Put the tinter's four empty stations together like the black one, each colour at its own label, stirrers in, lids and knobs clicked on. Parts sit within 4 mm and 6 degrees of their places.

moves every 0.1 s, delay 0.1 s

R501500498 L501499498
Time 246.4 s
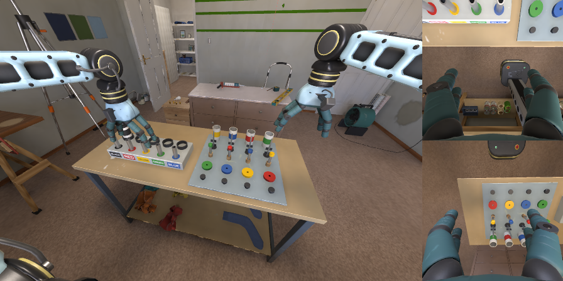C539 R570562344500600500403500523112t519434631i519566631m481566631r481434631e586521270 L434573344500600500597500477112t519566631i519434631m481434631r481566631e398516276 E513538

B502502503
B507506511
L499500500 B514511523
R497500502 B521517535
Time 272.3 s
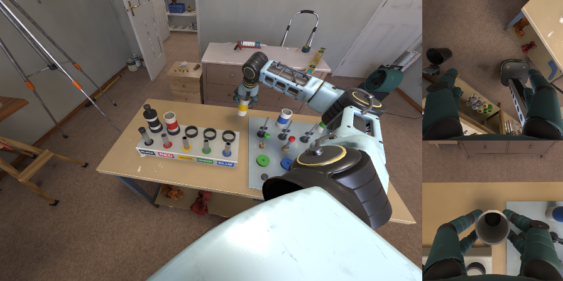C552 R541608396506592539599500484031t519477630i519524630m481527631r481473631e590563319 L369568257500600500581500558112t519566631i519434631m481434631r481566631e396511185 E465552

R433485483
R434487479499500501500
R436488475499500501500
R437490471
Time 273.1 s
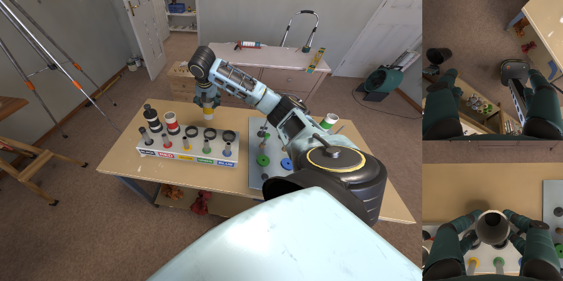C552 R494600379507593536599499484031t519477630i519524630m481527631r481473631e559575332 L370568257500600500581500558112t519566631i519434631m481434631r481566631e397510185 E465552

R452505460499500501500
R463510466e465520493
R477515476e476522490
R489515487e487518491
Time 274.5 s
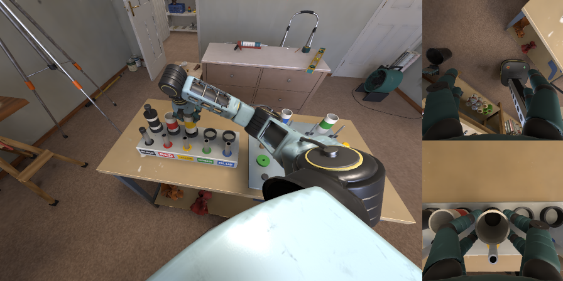C552 R476607365506593535599500484031t519477630i519524630m481527631r481473631e542584330 L370568257500600500581500558112t519566631i519434631m481434631r481566631e397511185 E465552

R501507499
R502507499
R502506499
R501506499
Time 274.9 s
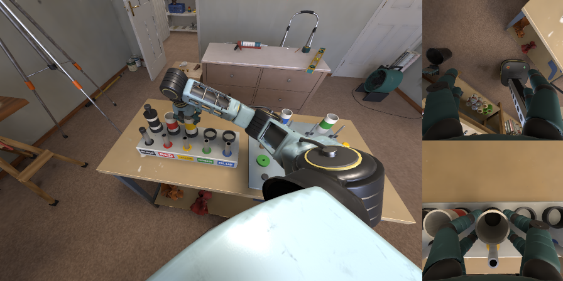C552 R476609365506593535599500483031t519477630i519524630m481527631r481473631e542585329 L370568257500600500581500558112t519566631i519434631m481434631r481566631e397511185 E465552

R501506499
R501507499
R501507500
hold
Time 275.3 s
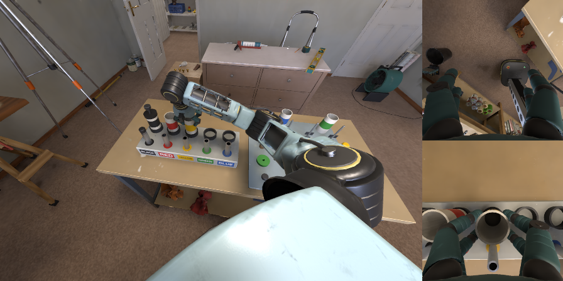C552 R476611365506593535599500484031t519477630i519524630m481527631r481473631e543586329 L370568257500600500581500558112t519566631i519434631m481434631r481566631e397511185 E465552

R501502500
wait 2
Rt500507498i500487497m500484496r500516496
R501499499t500501500i500498500m500497500r500503500
Rt500498500i500502500m500502500r500498500
R501498500t500496500i500503500m500504500r500496500
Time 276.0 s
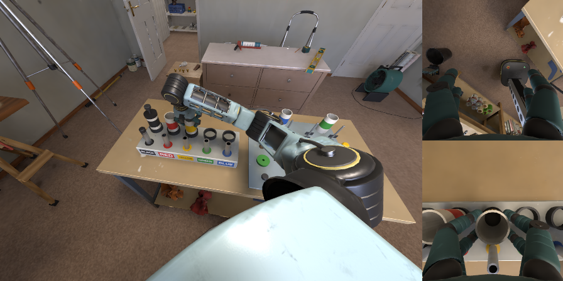C552 R476613365506593535599500484032t519476630i519525630m481528631r481472631e543586329 L370568257500600500581500558112t519566631i519434631m481434631r481566631e397511186 E465552

Rt500492500i500508500m500507500r500493500
R501495500t499484501i500517500m500514500r500485500
R501484499t499487501i500514500m500510500r500490500
R503471499i500508500
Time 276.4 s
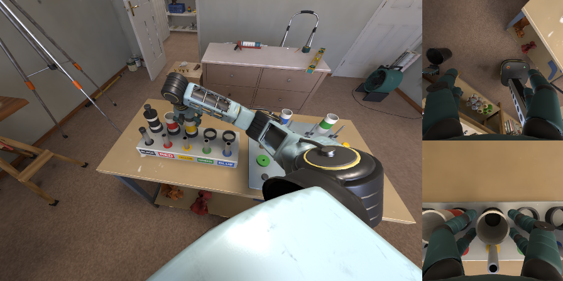C552 R476612365506593535599500484050t519466630i519533631m481535631r481465631e543586329 L370568257500600500581500558112t519566631i519434631m481434631r481566631e397511185 E465552

R509463502t500498500i500503500e501481510
R519461507e513473513
R536466513e529474511
R551472518500500500500e542480505
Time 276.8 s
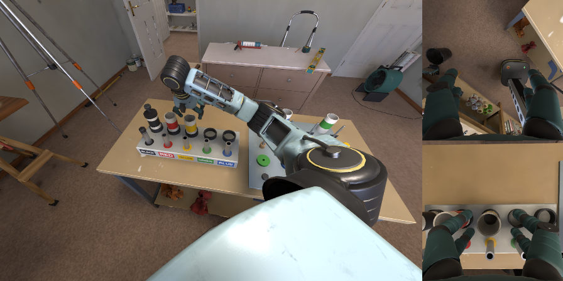C552 R479600366506593536599500484066t518459631i519541631m481541631r481459631e544580332 L370568257500600500581500558112t519566631i519434631m481434631r481566631e397511185 E465552

R562480520e551486499
R567484520501500500500
R568489519
R568491518501500499500
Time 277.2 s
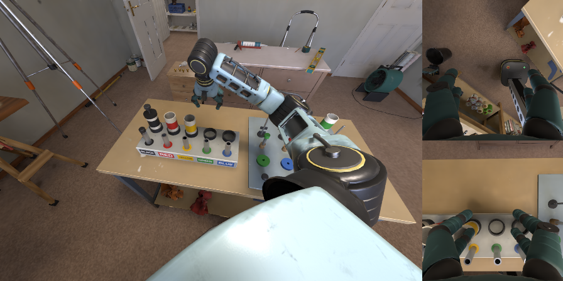C552 R500593373505593536599501484066t519459631i519541631m481541631r481459631e560574332 L370568257500600500581500558112t519566631i519434631m481434631r481566631e397511185 E465552

R569493516
R569494515501500499500
R570495514
R570496513
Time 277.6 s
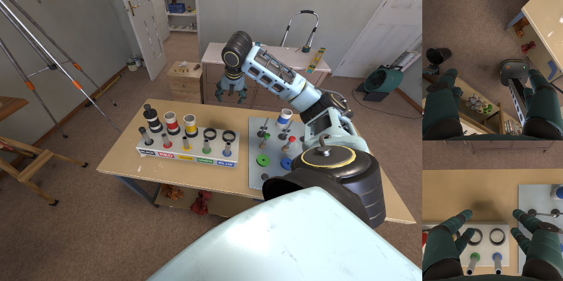C552 R520591379505593537599500484066t519459631i519541631m481541631r481459631e580568325 L369568257500600500581500558112t519566631i519434631m481434631r481566631e397511185 E465552

R570497511501500499500
R569497510e539428457
R569497508e528432456
R570498507501501500500e519446458
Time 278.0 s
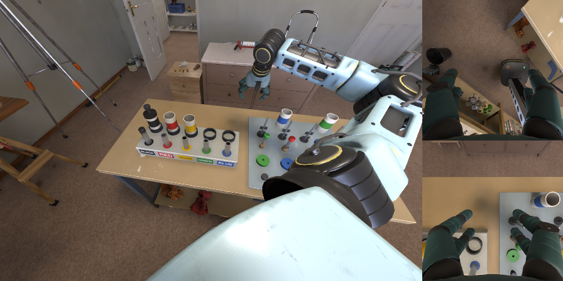C552 R546590384506592538599500485066t519459631i519541631m481541631r481459631e597548312 L369568257500600500581500558112t519566631i519434631m481434631r481566631e396511186 E465552

R572499506e513461463
R572501505501501500500
R572502504
R571503503502500499500
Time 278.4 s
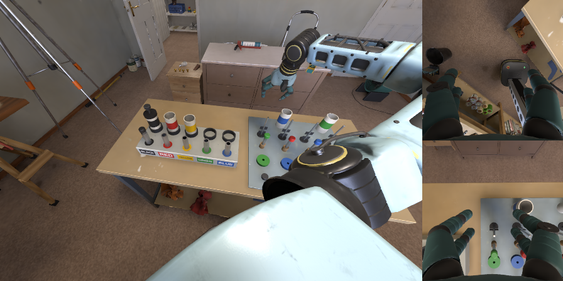C552 R571591386506592538599500484066t519459631i519541631m481541631r481459631e603533299 L369568258500600500581500558112t519566631i519434631m481434631r481566631e396511186 E465552

R571503502
R571504500
R570506498
R570507497
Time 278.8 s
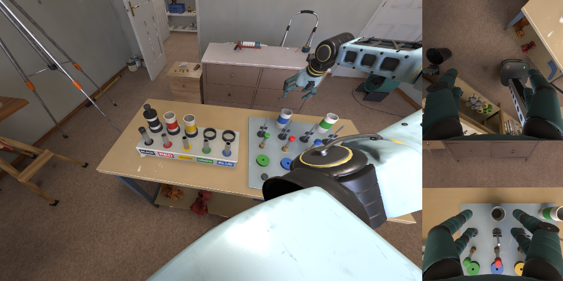C552 R595592388506592540599500484066t519459631i519541631m481541631r481459631e605530292 L369568258500600500581500558112t519566631i519434631m481434631r481566631e396511186 E465552

R570508496501501499500
R569510495
R568513493
R568516491501500499500
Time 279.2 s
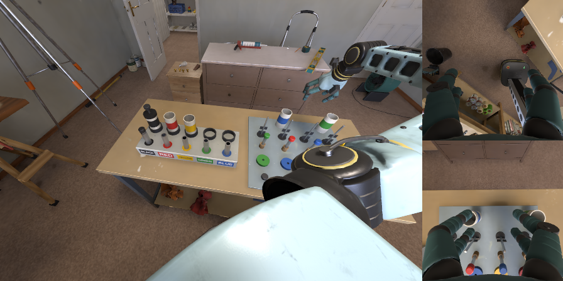C552 R619595387506591541599501484066t519459631i519541631m481541631r481459631e607532289 L369568258500600500581500558112t519566631i519434631m481434631r481566631e396511186 E465552

R566520490
R563524489501500499500
R555530489
R544533489
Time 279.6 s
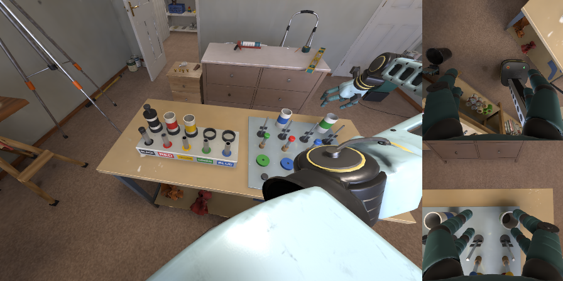C552 R642603384506591541599501484066t519459631i519541631m481541631r481459631e608539291 L369568258500600500581500558112t519566631i519434631m481434631r481566631e396511186 E465552

R528531492
R515525495
R505515498
hold
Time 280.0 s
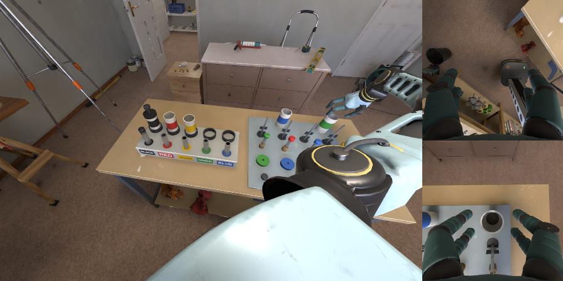C552 R652613381506591542599501484066t519459631i519541631m481541631r481459631e607546295 L369568258500600500581500558112t519566631i519434631m481434631r481566631e396511186 E465552

hold
hold
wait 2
R499499498
R498499497
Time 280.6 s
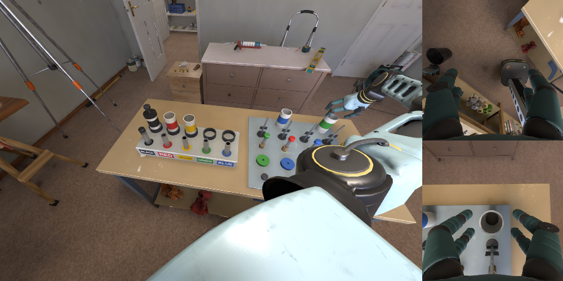C552 R652614382507591541599500484066t519459631i519541631m481541631r481459631e607547296 L369568258500600500581500558112t519566631i519434631m481434631r481566631e396511186 E465552

hold
hold
hold
R499508498t500505500i500495500m500495500r500505500
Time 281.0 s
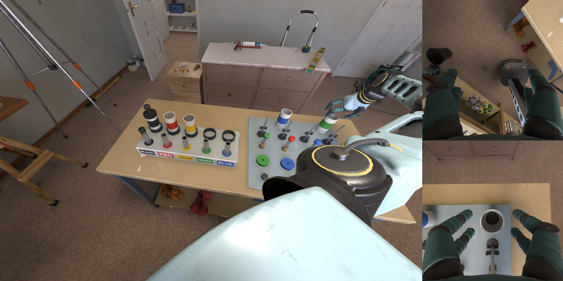C552 R651614381507591541599500484066t519459631i519541631m481541631r481459631e608546295 L369568258500600500581500558112t519566631i519434631m481434631r481566631e396511186 E465552

R499518498
R499525498t500505500i500495500m500495500r500505500
R500525499t500505500i500495500m500495500r500505500
R500519498t500505500i500495500m500495500r500505500
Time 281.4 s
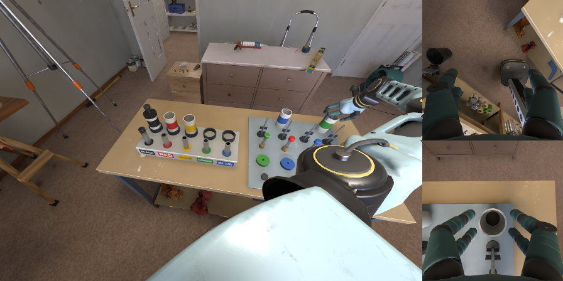C552 R651620381507591542599500484056t519464631i519536631m481537631r481463631e607548296 L369568258500600500581500558112t519566631i519434631m481434631r481566631e396511186 E465552

R499512499t500505500i500495500m500495500r500505500
R500505498t500505500i500495500m500495500r500505500
Rt500505500i500495500m500495500r500505500
Rt500505500i500495500m500495500r500505500
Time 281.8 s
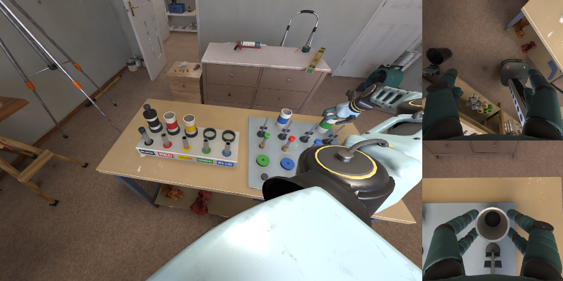C552 R651625381507591542599500484044t519470631i519531631m481531631r481469631e607550298 L369568258500600500581500558112t519566631i519434631m481434631r481566631e396511186 E465552

Rt500505500i500495500m500495500r500505500
Rt500499500i500501500m500499500r500505500
Rt500499500i500501500r500502500
Rt500507498i500490498m500490498r500509498
R500497499t500513496i500482495m500482495r500517495
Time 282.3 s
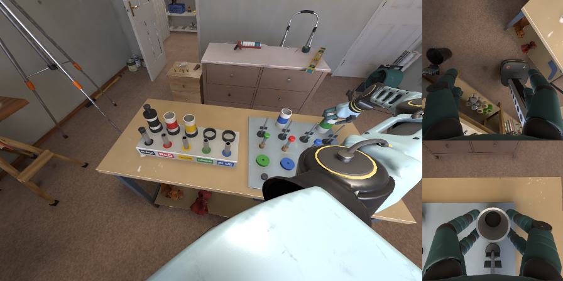C552 R651625381507591541599500484042t519472631i519530631m481529631r481473631e607550298 L369568258500600500581500558112t519566631i519434631m481434631r481566631e396511186 E465552

R499485499t500513497i500481495m500481495r500518495
R497469500
R491454503
R483444507t500512497i500482495m500481495r500517495
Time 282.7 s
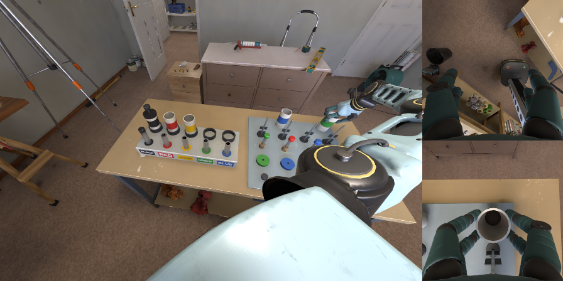C552 R651621381507591541599500484037t519474630i519527631m481527631r481476631e607548297 L369568258500600500581500558112t519566631i519434631m481434631r481566631e396510186 E465552

R471445512500500500500t500513496i500479494m500479493r500519493
R460450516t500515495i500477492m500477492r500521492
R450460517499500501500t499516495i500476492m500476491r500522491
R444468516r500522492
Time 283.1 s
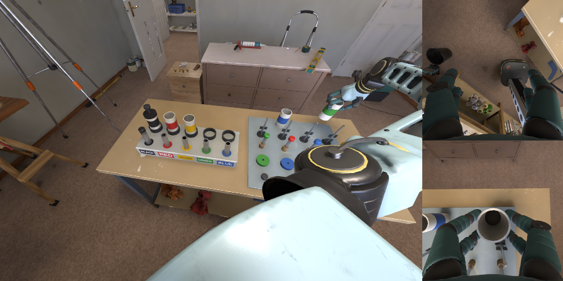C552 R642603385507591541599500483036t519475630i519527631m481526631r481476631e608541293 L369568258500600500581500558112t519566631i519434631m481434631r481566631e396511186 E465552

R439475514t499515496i500475492
R436480511
R434485508500499500500
R433489505499499501500
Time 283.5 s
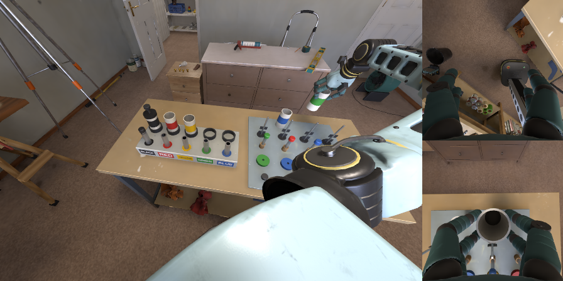C552 R623594390507591540599500483036t519475630i519527631m481526631r481477630e607536293 L369568258500600500581500558112t519566631i519434631m481434631r481566631e396510186 E465552

R433492502
R433495500499500501500
R433497497
R433498495
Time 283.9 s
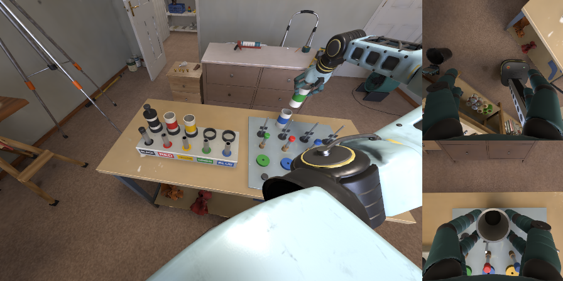C552 R600591392507592539599499484036t519475630i519527631m481526631r481477630e605533295 L369568258500600500581500558112t519566631i519434631m481434631r481566631e396510186 E465552

R433499492499499501500
R433500490
R433501488
R434502486499500501500
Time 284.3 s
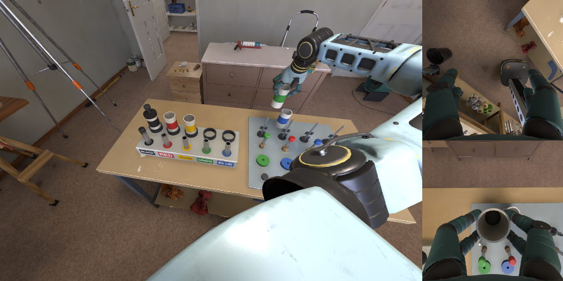C552 R576591390507592538599499484036t519475630i519527631m481526631r481477630e604535299 L369568258500600500581500558112t519566631i519434631m481434631r481566631e396510186 E465552

R435503484
R435504482
R436504480499500501500
R436505479
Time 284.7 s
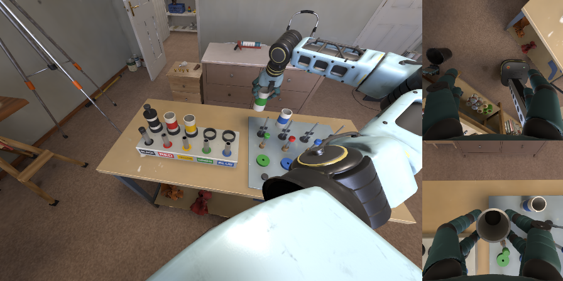C552 R554592385507593537599499484036t519475630i519527631m481526631r481477630e601542307 L369568258500600500581500558112t519566631i519434631m481434631r481566631e396511186 E465552

R437506477
R438507476
R439508474499500500500e460546530
R439509472
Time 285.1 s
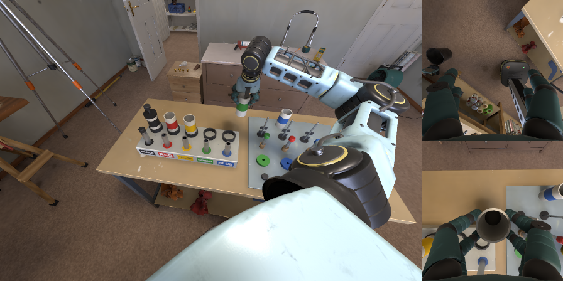C552 R532594378506593537599500484036t519475630i519527631m481526631r481477630e592558318 L369568257500600500581500558112t519566631i519434631m481434631r481566631e396510186 E465552

R440510471
R441512470
R447515471t499513497i501479494m501479493r501518494e450538512
R455517474500499501500t499510498i501483496m501483495r501514496e453541504
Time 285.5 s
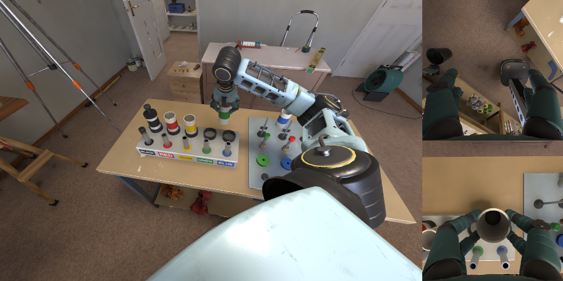C552 R511598368507593536599499483036t519475630i519527631m481526631r481477630e577571327 L369568257500600500581500558112t519566631i519434631m481434631r481566631e397510185 E465552

R469518481i501483496m501483495r501514496e466536497
R482517487i501483495m501483495r501514495e480525495
R493512493i501483495m501483495r501515495e491514496
hold
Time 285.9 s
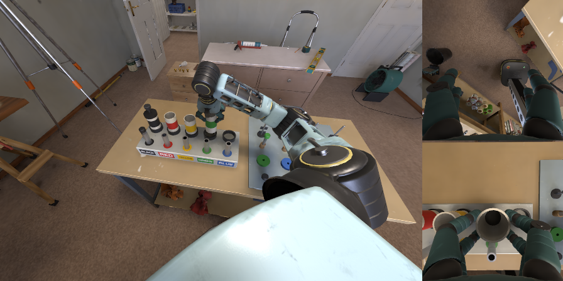C552 R499604361506593536599500484036t519474631i519527631m481526631r481476631e564583327 L370568257500600500581500558112t519566631i519434631m481434631r481566631e397511185 E465552

hold
hold
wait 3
R502499499
hold
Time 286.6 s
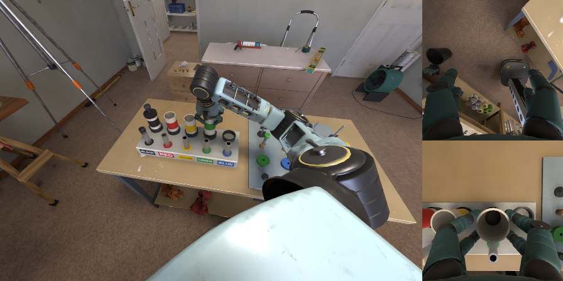C552 R498605361506593536599500484036t519474631i519527631m481526631r481476631e563585327 L370568257500600500581500558112t519566631i519434631m481434631r481566631e397510185 E465552

hold
hold
R501500499
R501501499
R500503498
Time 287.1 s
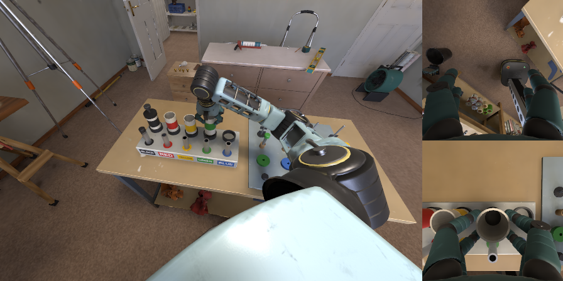C552 R498605361506593536599500484036t519474631i519527631m481526631r481476631e564585327 L370568257500600500581500558112t519566631i519434631m481434631r481566631e397511185 E465552

R500504498
R500506499
R501506499
R501507499
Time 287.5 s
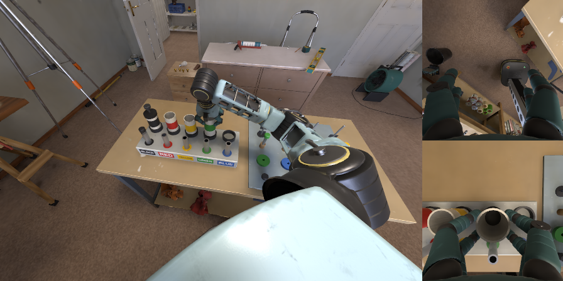C552 R498607360506593536599500484036t519474631i519527631m481526631r481476631e564585326 L370568257500600500581500558112t519566631i519434631m481434631r481566631e397511185 E465552

R501506499
R501506499
R501506500
R501507499i501483495m501483495r501515496
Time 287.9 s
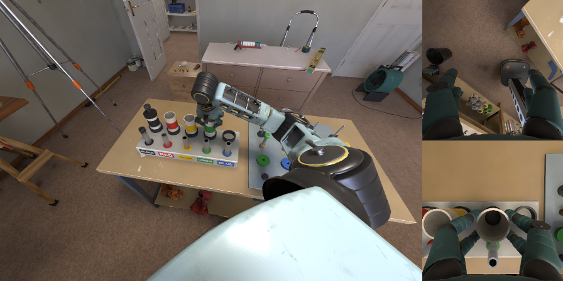C552 R498609360506593536599500484036t519474631i519527631m481526631r481476631e564586326 L370568257500600500581500558112t519566631i519434631m481434631r481566631e397511185 E465552

R501507499
R501506499
R501504499
hold
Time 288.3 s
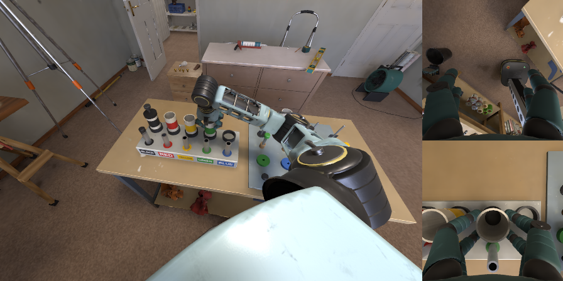C552 R498612360506593536599500484036t519474631i519527631m481526631r481476631e565587325 L370568257500600500581500558112t519566631i519434631m481434631r481566631e397511185 E465552

hold
Rt500509498i501486497m501486497r501512497
R500499500t500503499i500495499m500495499r500505499
Rt500499500i500501500m500501500r500499500
R501498500t500497500i500503500m500503500r500497500
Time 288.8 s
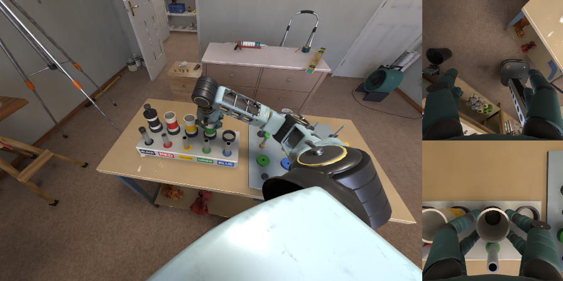C552 R498612361506593536599500484038t519473631i519528631m481527631r481475631e565587325 L369568257500600500581500558112t519566631i519434631m481434631r481566631e397511186 E465552

Rt500495500i500504500m500505500r500495500
R501495499t500485500i500515500m500515500r500483500
R501484499t500487500i500513500m500513500r500485500
R502471501t500492500i500508500m500509500r500490500e494489508
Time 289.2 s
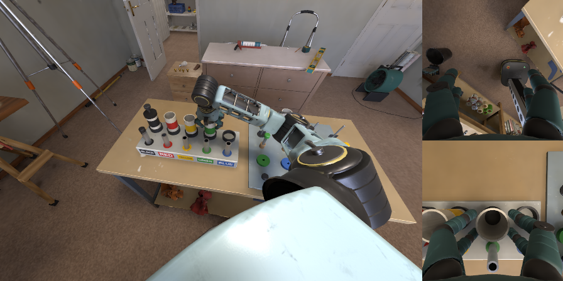C552 R498611361506593536599500484057t519463631i519537631m481536631r481465631e565586325 L370568257500600500581500558112t519566631i519434631m481434631r481566631e397510186 E465552

R509460506m500503500e503477511
R518456510e511466512
R534460516e526465505
R548468522501501500500e538469496
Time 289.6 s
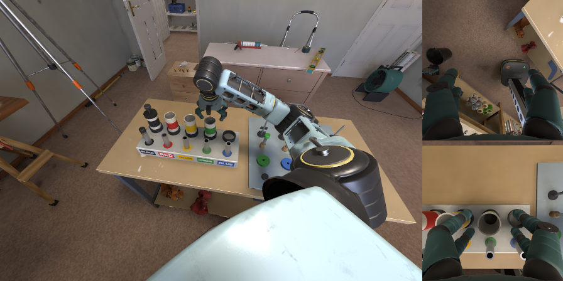C552 R502598363506593536599500484066t519459631i519541631m481541631r481459631e566580328 L370568257500600500581500558112t519566631i519434631m481434631r481566631e397511185 E465552

R558477526
R563484527
R565490526501500499500
R566494525502500499500
